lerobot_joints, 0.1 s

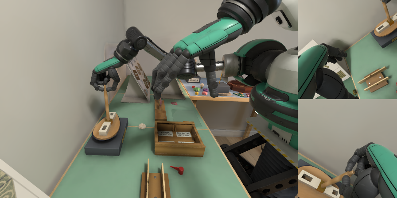R joints 87 16 -54 74 38 -87 41, 683 -60 210, 7 0 -100, 100 1 7, 1, tips 18 34 107, 19 57 108, 6 44 73, -10 41 65, -22 40 58. L joints 105 54 -59 126 78 -104 65, 439 150 303, 0 0 -100, -100 0 0, 96, tips 15 12 123, 21 -106 124, 4 -106 125, -13 -107 122, -28 -104 102. Torso joints 198. Camera 510 427 406, 2 -91 -41, -100 -3 3
{"right_j1.pos": 87.2, "right_j2.pos": 16.1, "right_j3.pos": -53.6, "right_j4.pos": 73.7, "right_j5.pos": 37.6, "right_j6.pos": -86.6, "right_j7.pos": 41.5, "right_grip.pos": 1, "right_thumb_x.pos": 18.1, "right_thumb_y.pos": 34.1, "right_thumb_z.pos": 106.6, "right_index_x.pos": 19.3, "right_index_y.pos": 56.6, "right_index_z.pos": 108.3, "right_middle_x.pos": 6.5, "right_middle_y.pos": 44.2, "right_middle_z.pos": 72.6, "right_ring_x.pos": -10.1, "right_ring_y.pos": 41.0, "right_ring_z.pos": 64.9, "right_little_x.pos": -21.7, "right_little_y.pos": 40.0, "right_little_z.pos": 57.9, "left_j1.pos": 105.4, "left_j2.pos": 54.3, "left_j3.pos": -58.7, "left_j4.pos": 126.3, "left_j5.pos": 77.7, "left_j6.pos": -104.0, "left_j7.pos": 65.5, "left_grip.pos": 100, "left_thumb_x.pos": 15.1, "left_thumb_y.pos": 12.0, "left_thumb_z.pos": 123.1, "left_index_x.pos": 21.1, "left_index_y.pos": -105.7, "left_index_z.pos": 124.2, "left_middle_x.pos": 4.0, "left_middle_y.pos": -106.2, "left_middle_z.pos": 125.3, "left_ring_x.pos": -12.5, "left_ring_y.pos": -106.9, "left_ring_z.pos": 121.6, "left_little_x.pos": -28.1, "left_little_y.pos": -104.4, "left_little_z.pos": 102.2, "t1.pos": 198.0}

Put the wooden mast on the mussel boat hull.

{"right_j1.pos": 87.1, "right_j2.pos": 16.1, "right_j3.pos": -53.6, "right_j4.pos": 73.7, "right_j5.pos": 37.6, "right_j6.pos": -86.6, "right_j7.pos": 41.5, "right_grip.pos": 3, "right_thumb_x.pos": 20.1, "right_thumb_y.pos": 33.1, "right_thumb_z.pos": 106.6, "right_index_x.pos": 18.3, "right_index_y.pos": 59.6, "right_index_z.pos": 108.3, "right_middle_x.pos": 6.5, "right_middle_y.pos": 44.1, "right_middle_z.pos": 72.6, "right_ring_x.pos": -10.1, "right_ring_y.pos": 41.0, "right_ring_z.pos": 64.2, "right_little_x.pos": -21.6, "right_little_y.pos": 40.1, "right_little_z.pos": 57.5, "left_j1.pos": 105.4, "left_j2.pos": 54.3, "left_j3.pos": -58.8, "left_j4.pos": 126.2, "left_j5.pos": 77.7, "left_j6.pos": -104.0, "left_j7.pos": 65.4, "left_grip.pos": 100, "left_thumb_x.pos": 15.1, "left_thumb_y.pos": 12.0, "left_thumb_z.pos": 123.1, "left_index_x.pos": 21.1, "left_index_y.pos": -105.7, "left_index_z.pos": 124.2, "left_middle_x.pos": 4.0, "left_middle_y.pos": -106.2, "left_middle_z.pos": 125.3, "left_ring_x.pos": -12.5, "left_ring_y.pos": -106.9, "left_ring_z.pos": 121.6, "left_little_x.pos": -28.1, "left_little_y.pos": -104.4, "left_little_z.pos": 102.2, "t1.pos": 198.0}
